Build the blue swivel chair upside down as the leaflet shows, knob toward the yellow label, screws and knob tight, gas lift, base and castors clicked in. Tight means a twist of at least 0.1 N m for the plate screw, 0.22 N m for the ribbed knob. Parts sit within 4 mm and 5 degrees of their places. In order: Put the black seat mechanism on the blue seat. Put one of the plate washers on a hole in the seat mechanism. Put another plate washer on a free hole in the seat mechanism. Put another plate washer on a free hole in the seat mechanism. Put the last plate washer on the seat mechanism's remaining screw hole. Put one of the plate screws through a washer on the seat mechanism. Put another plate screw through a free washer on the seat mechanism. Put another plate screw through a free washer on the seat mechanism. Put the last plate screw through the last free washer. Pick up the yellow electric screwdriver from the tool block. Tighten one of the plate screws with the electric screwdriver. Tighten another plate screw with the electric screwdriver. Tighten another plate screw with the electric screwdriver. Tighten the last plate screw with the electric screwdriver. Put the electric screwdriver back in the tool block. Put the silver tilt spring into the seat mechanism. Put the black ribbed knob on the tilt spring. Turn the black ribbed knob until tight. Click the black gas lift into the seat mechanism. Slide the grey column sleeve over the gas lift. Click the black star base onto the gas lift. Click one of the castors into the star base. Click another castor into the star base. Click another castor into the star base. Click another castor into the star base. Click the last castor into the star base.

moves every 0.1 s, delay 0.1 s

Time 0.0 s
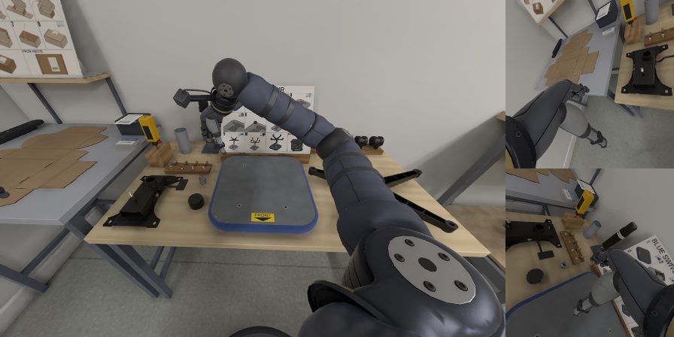C539 R470568364500600500440500580096t515488623i521606624m504606625r487607622l472604602e556559346 L381564294500600500560500420096t515512623i521394624m504394625r487393622l472396602e372553207 E463539

hold
L498499497500501500500
L495498493500502500500
L489496486500504500500
L483494479500506500500
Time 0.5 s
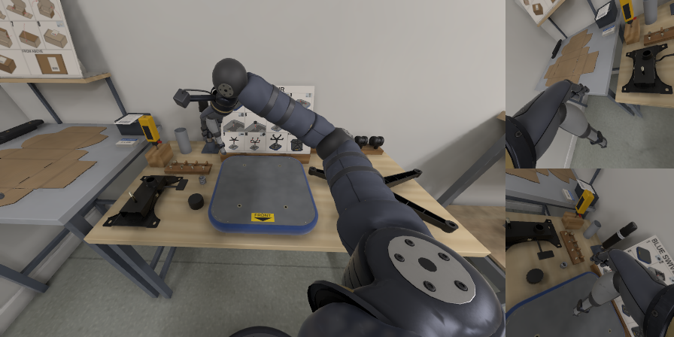C539 R470568364500600500440500580096t515488623i521606624m504606625r487607622l472604602e556559346 L380563292500600500558500419096t515512623i521394624m504394625r487393622l472396602e371554205 E463539

L477493472500509500500
L472492466500511500500
L469491462500511500500
L469491461500511500500
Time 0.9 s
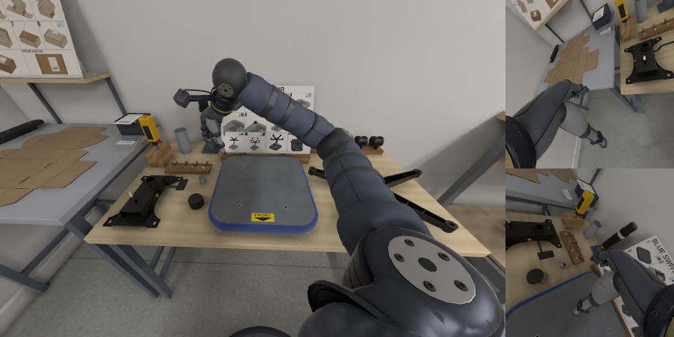C539 R470568364500600500440500580096t515488623i521606624m504606625r487607622l472604602e556559346 L369560279500600500546500411096t515512623i521394624m504394625r487393622l472396602e371555192 E463539

L471492464500511500500
L475493469500510500500
L481494477500507500500
L488496485500505500500
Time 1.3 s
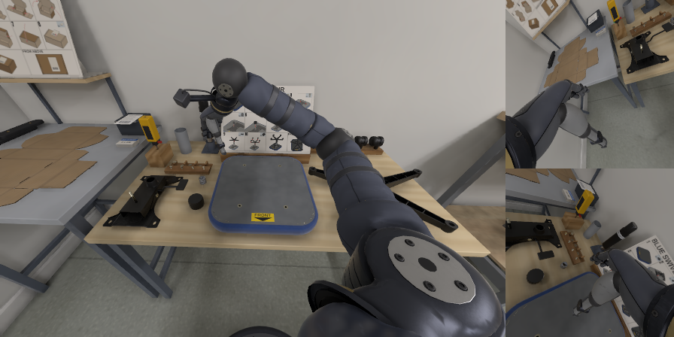C539 R470568364500600500440500580096t515488623i521606624m504606625r487607622l472604602e556559346 L358557264500600500532500405096t515512623i521394624m504394625r487393622l472396602e373555178 E463539

L493498491
hold
hold
R499500500t500501500i500499500m500499500r500499500
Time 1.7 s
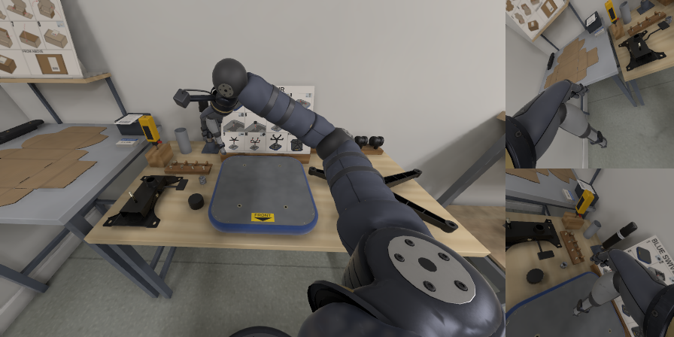C539 R470568364500600500440500580096t515488623i521606624m504606625r487607622l472604602e556559346 L355556261500600501529501404096t515512623i521394624m504394625r487393622l472396602e374555175 E463539

R494500499500498500500t500505501i500495501m500495500r500495500l500497502
R488501497500495500500i500494501
R477502495500492500500t500504501m500495500r500495500l500497502
R467505494500489500500t500506501i500497500m500499500l500498501
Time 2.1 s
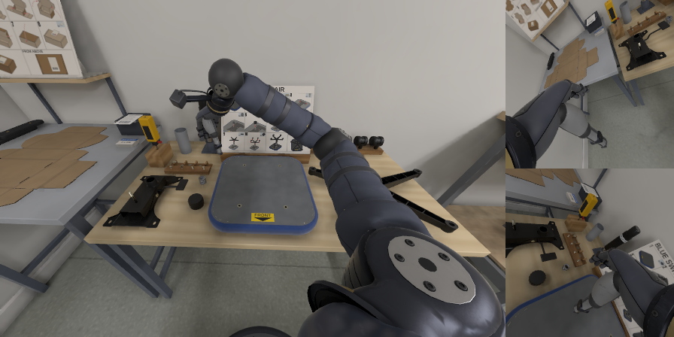C539 R467568364500600500436500577093t515493624i521600625m504602625r488602622l472602604e554560346 L355556261500600500529500404096t515512623i521394624m504394625r487393622l472396602e374555175 E463539

R458508494500485500500t500501500i500499500m500498500
R452512495500483500500i500501500
R449514496500482500500
R449516497500482501500
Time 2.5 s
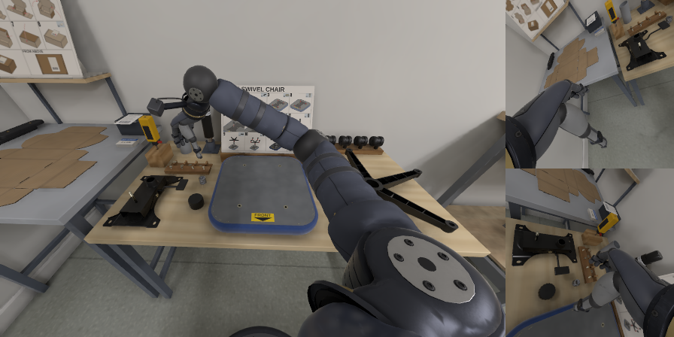C539 R448572361501600500420501560090t515494624i521599625m504600625r488600622l472600605e540561347 L355556261500600500529500404096t515512623i521394624m504394625r487393622l472396602e374555175 E463539

R449517496500481501500
R449518496501481501500
R449519495501482501500
R451520494500482501500
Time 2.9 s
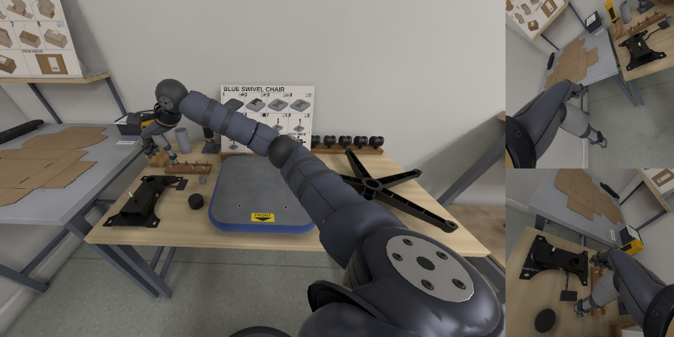C539 R425580359501600500407501536090t515494624i521600625m504599625r488600622l472600605e523563344 L355556261500600500529500404096t515512623i521394624m504394625r487393622l472396602e374555175 E463539

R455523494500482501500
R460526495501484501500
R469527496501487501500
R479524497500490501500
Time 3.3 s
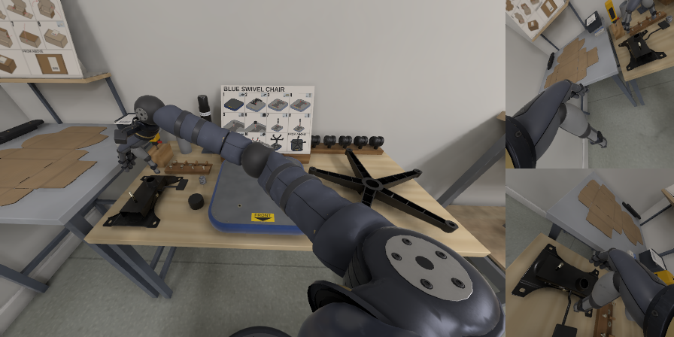C539 R407590357501600500401501511090t515494624i521600625m504599625r488600622l472600605e505565337 L355556261500600500529500404096t515512623i521394624m504394625r487393622l472396602e374555175 E463539

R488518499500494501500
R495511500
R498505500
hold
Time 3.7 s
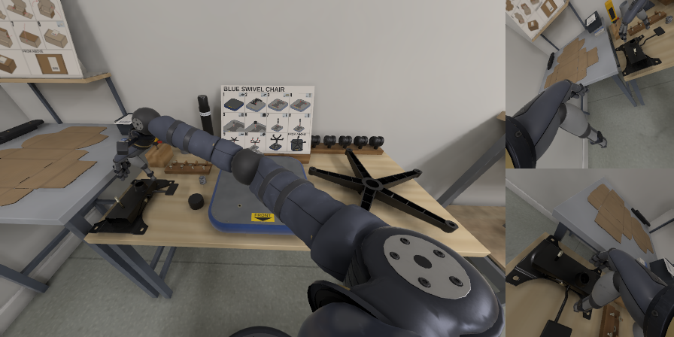C539 R402597356500600500400500503090t515494624i521600625m504599625r488600622l472600605e499567333 L355556261500600500529500404096t515512623i521394624m504394625r487393622l472396602e374555175 E463539

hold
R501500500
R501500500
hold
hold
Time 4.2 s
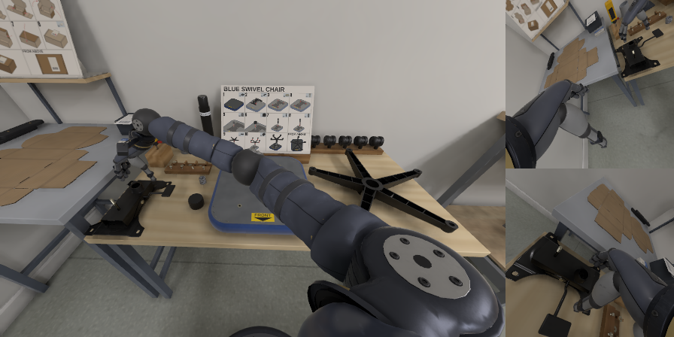C539 R402597356500600500400500504090t515494624i521600625m504599625r488600622l472600605e499568333 L355556261500600500529500404096t515512623i521394624m504394625r487393622l472396602e374555175 E463539

R497496497e498494500
R493493493
R488493489
R484496486
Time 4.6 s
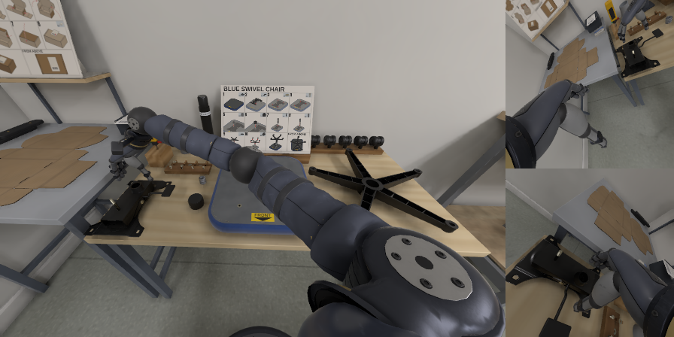C539 R400596354500600500400500504090t515494624i521600625m504599625r488600622l472600605e498566333 L355556261500600500529500404096t515512623i521394624m504394625r487393622l472396602e374555175 E463539

R483500486
R485503487
R490505491
R495506495
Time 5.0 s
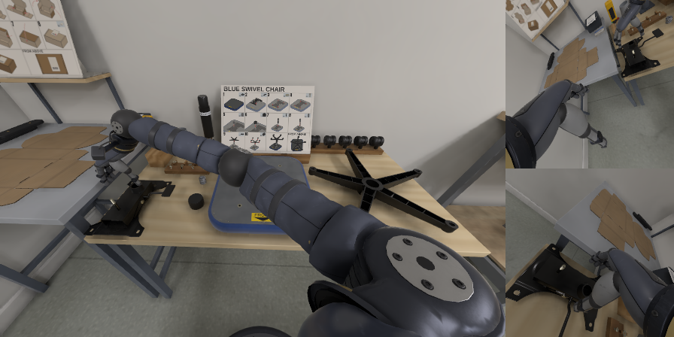C539 R393596348500600500400500504090t515494624i521600625m504599625r488600622l472600605e492564329 L355556261500600500529500404096t515512623i521394624m504394625r487393622l472396602e374555175 E463539

hold
hold
hold
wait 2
R500505500
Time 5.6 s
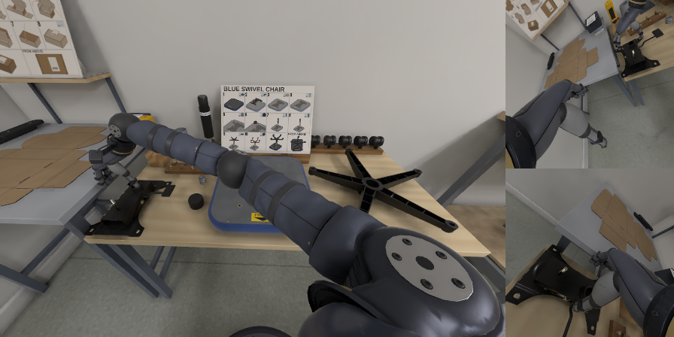C539 R392597348500600500400500504090t515494624i521600625m504599625r488600622l472600605e491565328 L355556261500600500529500404096t515512623i521394624m504394625r487393622l472396602e374555175 E463539

R500510500
R500517500500499499500
R500523500
R499529500
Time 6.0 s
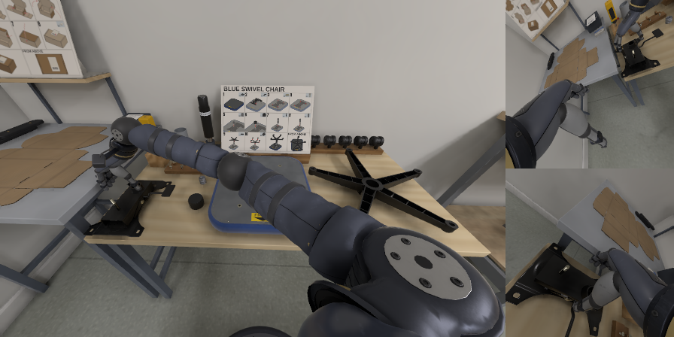C539 R392601348500600500400500503090t515494624i521600625m504599625r488600622l472600605e491567328 L355556261500600500529500404096t515512623i521394624m504394625r487393622l472396602e374555175 E463539

R500530500
R500527500
R500523500
R500516500
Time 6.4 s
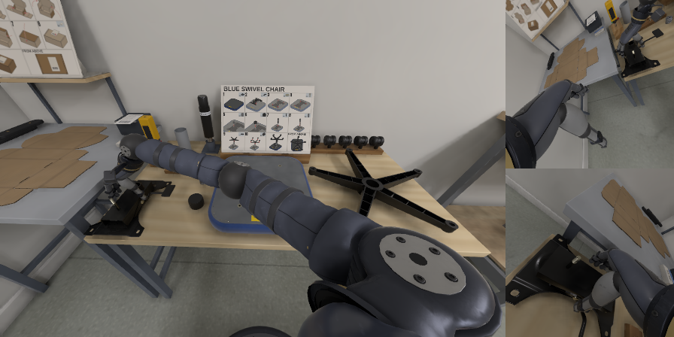C539 R392614348501600500400501503090t515494624i521600625m504599625r488600622l472600605e491574326 L355556261500600500529500404096t515512623i521394624m504394625r487393622l472396602e374555175 E463539

R500509500
R500503500
hold
hold
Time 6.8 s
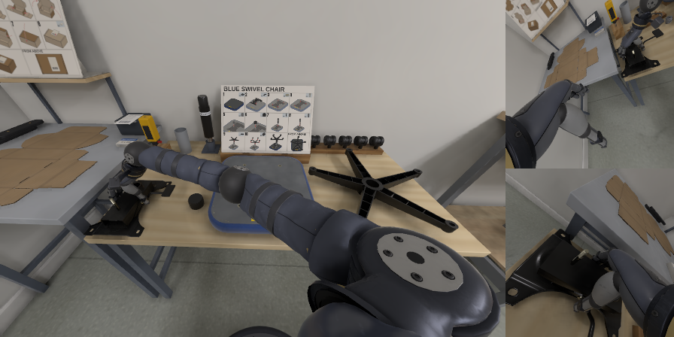C539 R392618348501600500400501503090t515494624i521600625m504599625r488600622l472600605e491576326 L355556261500600500529500404096t515512623i521394624m504394625r487393622l472396602e374555175 E463539

hold
Rt500506500i500495500m500495500r500495500l500499501
hold
Rt500506500i500496500m500495500r500495500l500498501
Rt500505500i500496500m500495500r500495500l500496502
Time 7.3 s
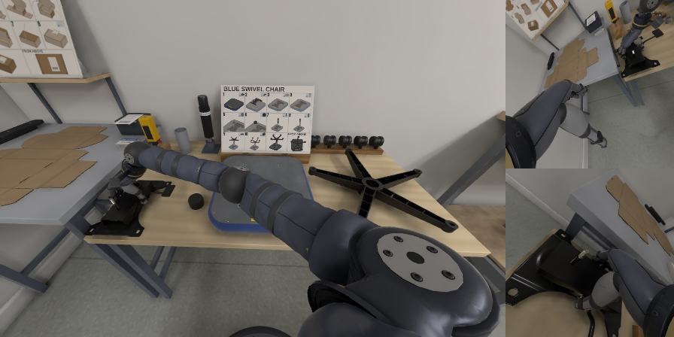C539 R392618348501600500400501503080t515499624i521595625m504595625r488595622l472598606e491576326 L355556261500600500529500404096t515512623i521394624m504394625r487393622l472396602e374555175 E463539

Rt500506500i500495500m500495500r500495500l500495502
Rt500501500i500499500m500499500r500495500
Rt500519500i500492501m500495500l500495502
R501500500t502538496i499482500m500490499
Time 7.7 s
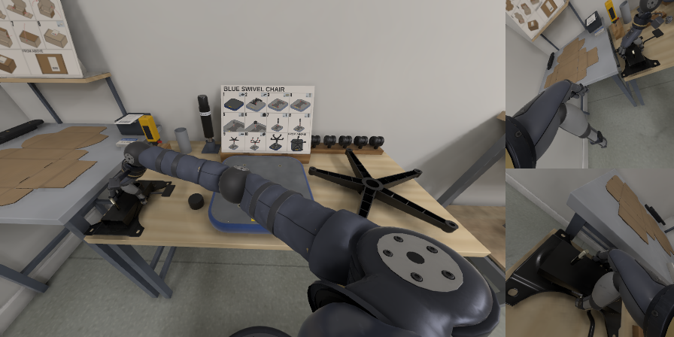C539 R392618348501600500400501503077t515501624i521593625m504593625r488590622l472593608e491576326 L355556261500600500529500404096t515512623i521394624m504394625r487393622l472396602e374555175 E463539

Rt503552489i499474499m500486499r500493500
Rt504550489i499474499m500485499l501497501
Rt504550488i499472498m500484498
Rr500493500
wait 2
R500498500
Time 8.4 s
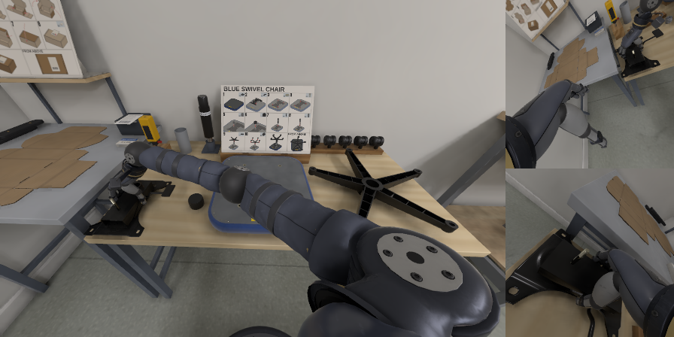C539 R392618348501600500400501502072t515505625i521592625m504592625r487589622l472592608e492576326 L355556261500600500529500404096t515512623i521394624m504394625r487393622l472396602e374555175 E463539

R500495500
R500491500
R500487500
R499482500
R499480499r501493500l499497501e501488503
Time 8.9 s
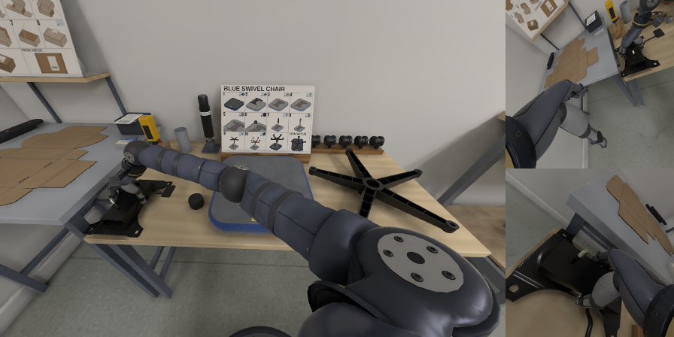C539 R393618347501600499400501502072t517505625i520592625m503592625r487588622l472591609e492575326 L355556261500600500529500404096t515512623i521394624m504394625r487393622l472396602e374555175 E463539

R500482498501500501500 Le501497498
R501483499
Rt499550487l500499500
R501491500
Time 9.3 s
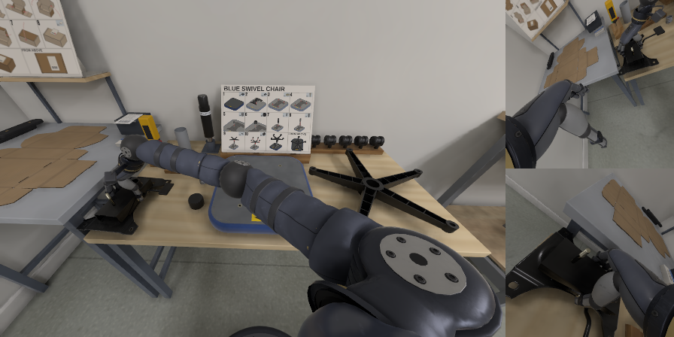C539 R392612347500600500400500503072t518505625i520592625m503592625r487588622l472589609e492572327 L355556261500600500529500404096t515512623i521394624m504394625r487393622l472396602e374555175 E463539

hold
hold
hold
hold
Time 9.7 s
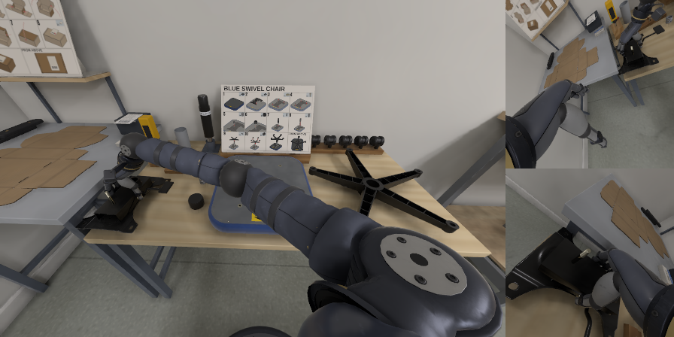C539 R392612348500600500400500503072t517505625i520592625m503592625r487588622l472589609e492572327 L355556261500600500529500404096t515512623i521394624m504394625r487393622l472396602e374555174 E463539

R501494498t499550487i501471498m502484498
R502493498
R502492498
hold
hold
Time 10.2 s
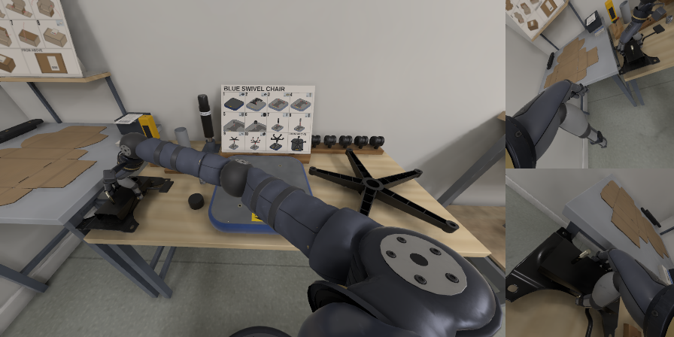C539 R393611347500600500400500503072t516504625i522592626m505592625r488588622l472589609e493572327 L355556261500600500529500404096t515512623i521394624m504394625r487393622l472396602e374555174 E463539

hold
R506492496500498499500
R512489493500496499500
R521485488500493500500
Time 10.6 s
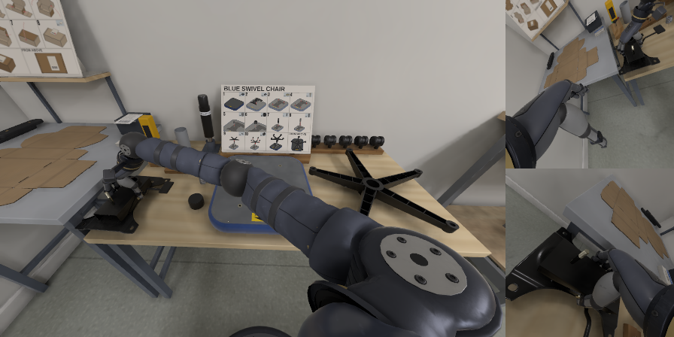C539 R394611347501600500400501502072t514505625i522592626m505592625r488588622l472589609e494572328 L355556261500600500529500404096t515512623i521394624m504394625r487393622l472396602e375555174 E463539

R529481483500490500500
R537478478500488500500
R542475475500486500500
R545475473500484500500
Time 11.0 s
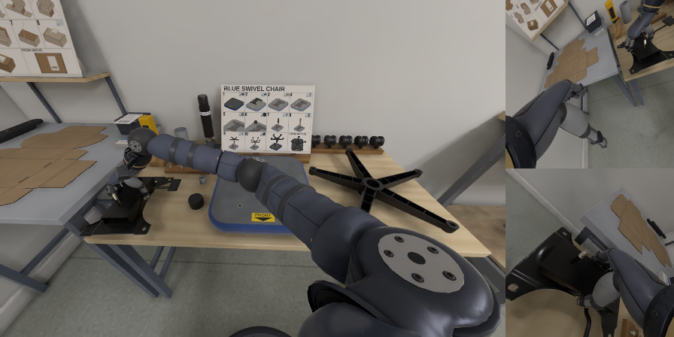C539 R405605340500600500401500488072t514505625i522592626m505592625r488588622l472589609e505575334 L355556261500600500529500404096t515512623i521394624m504394625r487393622l472396602e374555174 E463539

R546475473500484499500t504550488i498471498l501499500
R546476473499484499500e532499511
R545476473499484499500e531496510
R545476473499484499500e528497508
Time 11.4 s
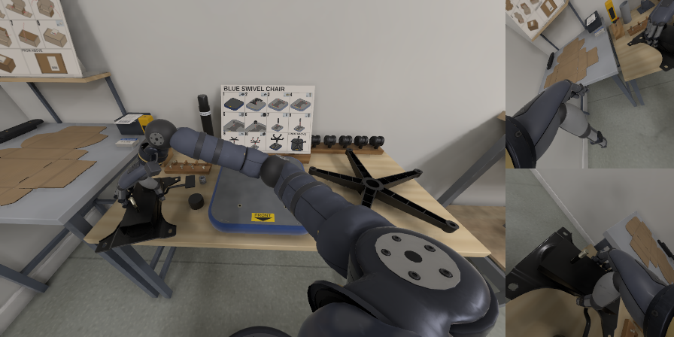C539 R424597329500600501406500465072t514505625i521592626m505592625r488588622l473588609e520577341 L355556261500600500529500404096t515512623i521394624m504394625r487393622l472396602e374555174 E463539

R544476474500484499500m500484499l500501500e525498506
R539478477500486499500l500499501e521496505
R533481480499488499500e517496504
R524485486499491499500e513497503
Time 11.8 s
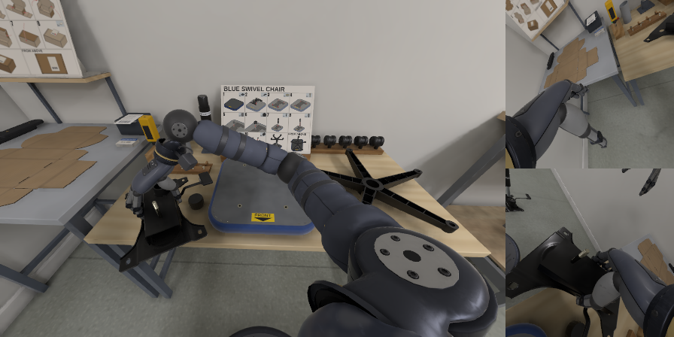C539 R442590319499600501416500445072t515505625i521592626m504592626r488588622l473589609e531577343 L355556261500600500529500404096t515512623i521394624m504394625r487393622l472396602e374555174 E463539

R515489491500494499500e508497502
R507492495e503497501
Re500499500
hold
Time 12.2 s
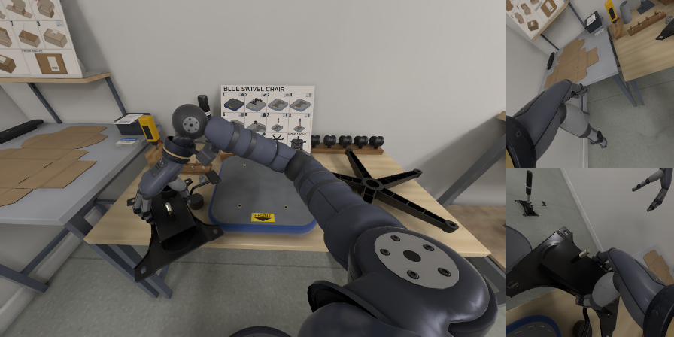C539 R450587314499600501422500437072t515505625i521592626m504592626r488587622l473588610e535576344 L355556261500600500529500404096t515512623i521394624m504394625r487393622l472396602e374555174 E463539

R500495500500500499500
hold
hold
hold
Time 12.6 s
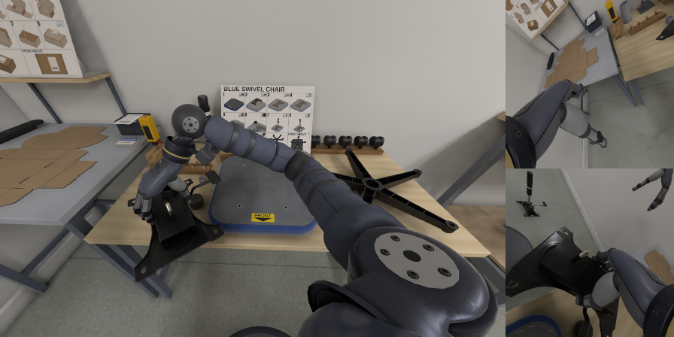C539 R450587314500600500422501437072t515505625i521592625m504592626r488587622l473588610e535576344 L355557261500600500529500404096t515512623i521394624m504394625r487393622l472396602e374555174 E463539

hold
R500496499
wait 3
B500500499
B504500492
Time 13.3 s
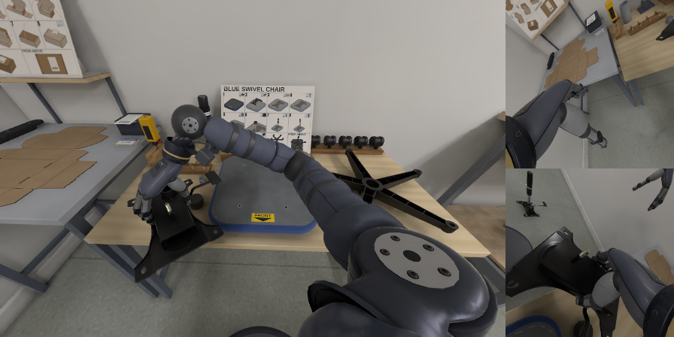C539 R450587314500600500422501437072t515505625i521592625m504592626r488587622l473588610e535576344 L355557261500600500529500404096t515512623i521394624m504394625r487393622l472396602e374555174 E463539

B510500480
B516499465
L501500503 B522499451
R502496502 B528499441
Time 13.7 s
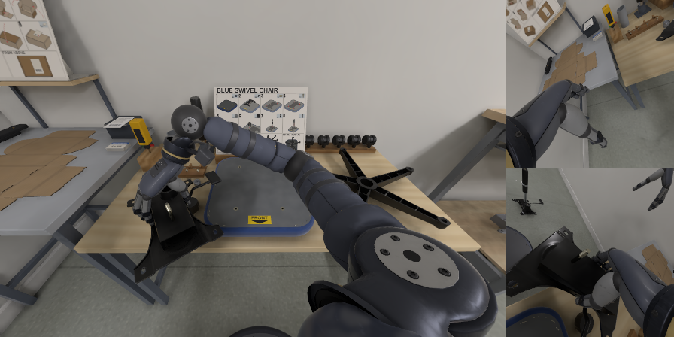C539 R450587314500600501422501437072t515505625i521592625m504592626r488588622l473588610e535576345 L355557261500600501529501404096t515512623i521394624m504394625r487393622l472396602e374555175 E463539

L501499501 B531498434
B533498428
L502499501500501500500 B534498427
L502499500 B534498429
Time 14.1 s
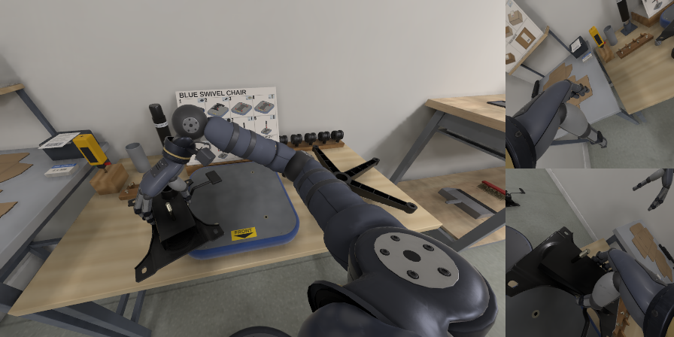C539 R450587315501600500422501437072t515505625i521592626m504592626r488587622l473588610e535576344 L355557261500600500529500404096t515512623i521394624m504394625r487393622l472396602e374555175 E463539

B532498432
L501499498 B529498439
B524499450
L501498497 B518499463
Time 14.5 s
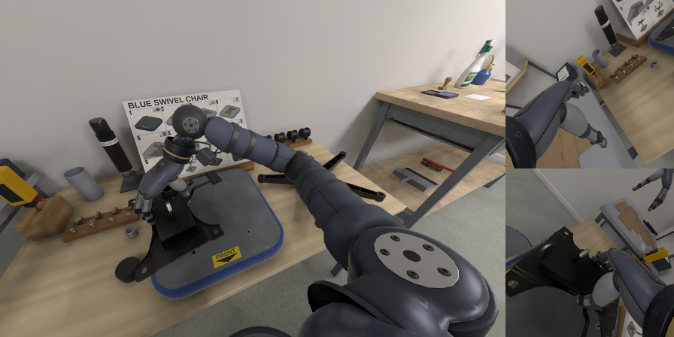C539 R450587315500600500422500437072t515505625i521592626m504592626r488587622l473588610e535576344 L355557261500600500529500404096t515512623i521394624m504394625r487393622l472396602e374555175 E463539

B511499476
R500494496 L501499496 B505500488
L501499495500499500500 B501500488
B500500473
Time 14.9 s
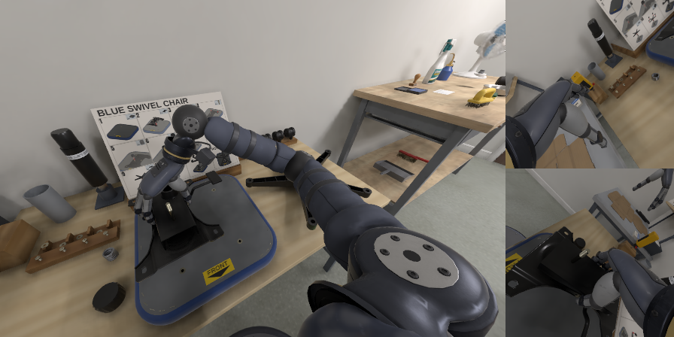C539 R450587314500600500422500437072t515505625i521592626m504592626r488587622l473588610e535576344 L355557261500600500529500404096t515512623i521394624m504394625r487393622l472396602e374555174 E463539

L501499500 B499500458
B500500455
R502495501 B500500465
B500500484
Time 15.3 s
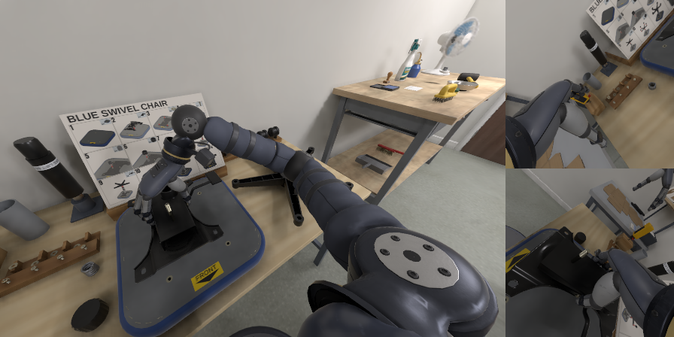C539 R450587314500600500422501437072t515505625i521592626m504592626r488587622l473588610e534576344 L355557261500600500529500404096t515512623i521394624m504394625r487393622l472396602e374555174 E463539

L499499496
hold
R500495499
hold
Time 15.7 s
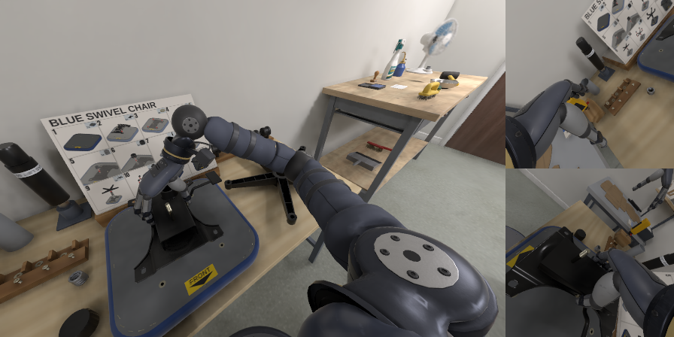C539 R450587315500600500422501437072t515505625i521592625m504592626r488587622l473588610e535576344 L355557261500600500529500404096t515512623i521394624m504394625r487393622l472396602e374555175 E463539

hold
hold
E502501
E517505
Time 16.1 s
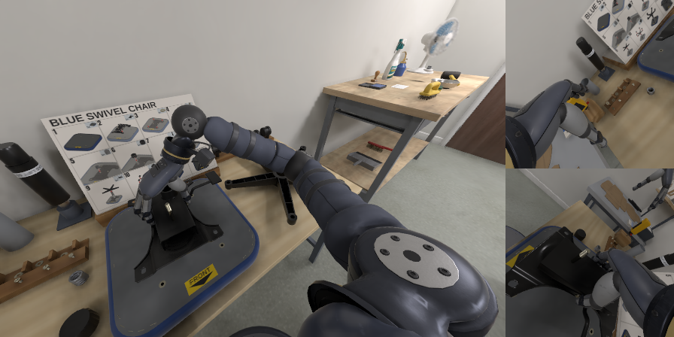C539 R450587315500600500422501437072t515505625i521592625m504592626r488587622l473588610e535576344 L355557261500600500529500404096t515512623i521394624m504394625r487393622l472396602e374555175 E463539

E544514
E578525
E609535
E630541
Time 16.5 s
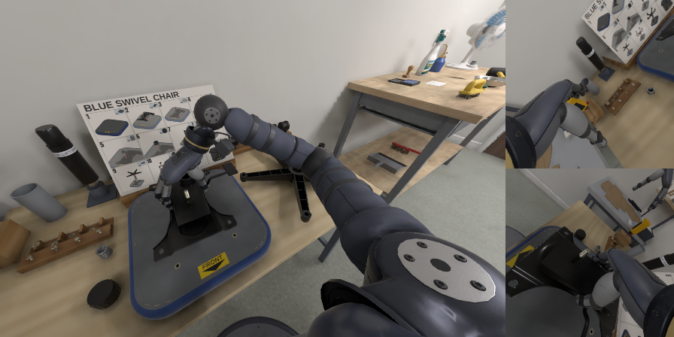C542 R464586322500600500413501450072t515505625i521592626m504592626r488587622l473588610e552575338 L362555283500600500515500401096t515512623i521394624m504394625r487393622l472396602e368554195 E472541

E638544
E632542
E612535
E581525
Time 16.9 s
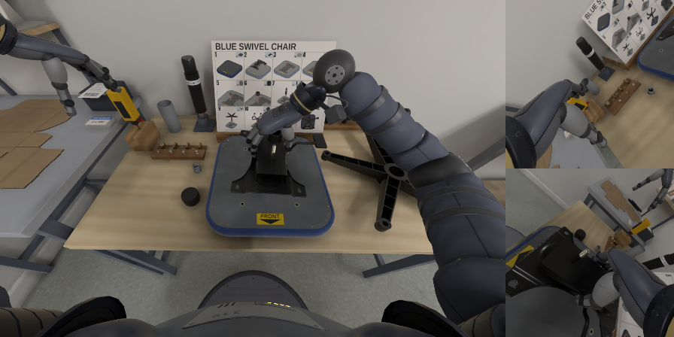C552 R521582329501600500400501504072t515505625i521592625m504592626r488587622l473588610e604571296 L414551351500600500459500409096t515512623i521394624m504394625r487393622l472396602e371550274 E505552

hold
hold
hold
Rt501550488i500470498m500484498l500501500
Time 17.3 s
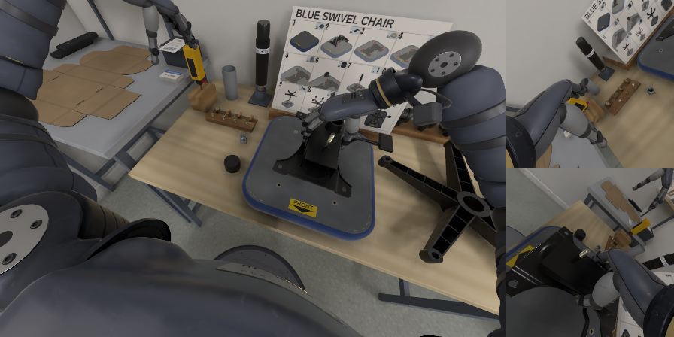C557 R547580322501600500405501531072t515505625i521592626m504592626r488587622l473588610e618569266 L451550372500600500436500423096t515512623i521394624m504394625r487393622l472396602e389548309 E521557

hold
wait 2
R500499498
R500503498501500499500
R501507498502500498500
